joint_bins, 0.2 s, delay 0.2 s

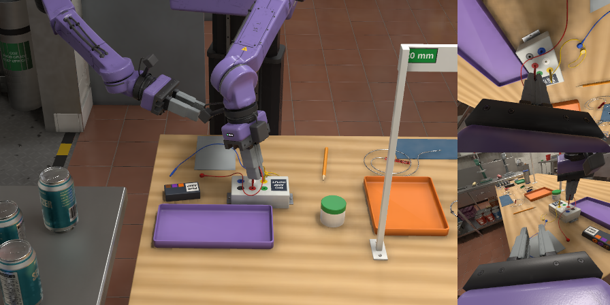R joints 70 46 83 98 -6 -27 85, 512 10 110, 16 95 -26, 99 -17 0, 22. L joints 103 -9 8 36 -2 -75 106, 691 183 82, 12 25 -96, -91 42 0, 4. Torso joints 790. Camera 2001 423 979, -82 -19 -54, -22 98 0

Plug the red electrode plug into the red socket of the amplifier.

128 128 128 127 128 128 128 58 123 128 128 122 128 126 128 1 128
